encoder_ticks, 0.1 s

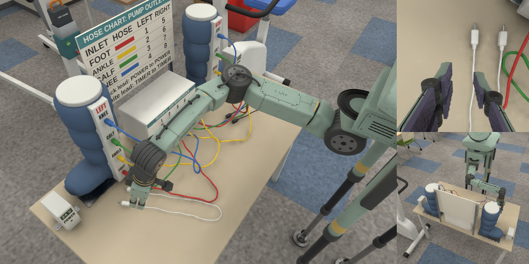R joints -7 100 -94 84 87 -81 64, 659 468 105, 22 12 -97, 47 -88 0, 27. Torso joints 619. Base. Camera 274 703 913, 37 -54 -76, -81 -58 2
1966,3181,980,3004,3037,1128,2777,27,619,0,0,2048

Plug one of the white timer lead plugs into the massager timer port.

1963,3156,975,2936,3020,1146,2715,27,619,0,0,2048
